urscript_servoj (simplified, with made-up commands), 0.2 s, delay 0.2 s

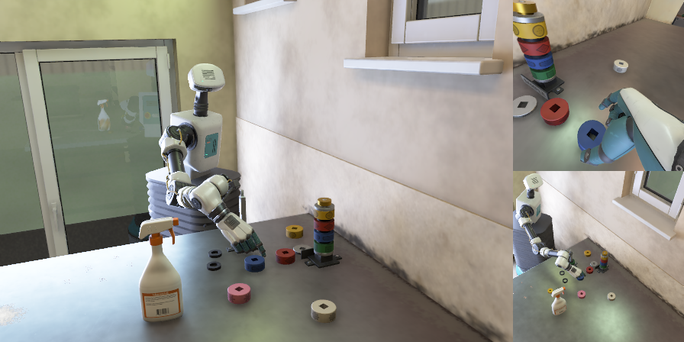R joints 60 35 62 47 -76 11, 677 -463 69, 14 44 -89, 96 -29 0, 53, tips 15 0 125, 15 93 125, 7 43 74, -10 40 66, -22 39 59. Torso joints 200. Base. Camera 1416 -1449 665, -57 78 -27, 81 58 -3
servoj([1.0545, 0.6182, 1.0864, 0.8213, -1.3332, 0.1993])
rq_move(114)
set_thumb([0.015, 0.000, 0.125])
set_index([0.015, 0.093, 0.125])
set_middle([0.007, 0.043, 0.074])
set_ring([-0.010, 0.040, 0.066])
set_little([-0.022, 0.039, 0.059])
set_torso([0.200])
set_base([0.000, 0.000, 0.0000])

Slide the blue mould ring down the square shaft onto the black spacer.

servoj([1.0241, 0.6105, 1.0620, 0.8290, -1.2858, 0.1756])
set_little([-0.021, 0.039, 0.059])
set_base([0.000, 0.000, 0.0001])
